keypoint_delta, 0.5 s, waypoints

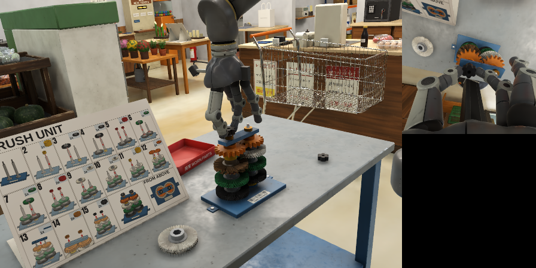R 43 299 832, 0 100 0, 61 0 79, 26, tips 0 -25 175, 30 96 176, 0 24 178, -30 96 176. Base. Camera 1306, -3 35 94, 100 9 0

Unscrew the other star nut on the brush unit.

R499499500540500509460500494t500514495i500500500m500479493r500499500 B500500500
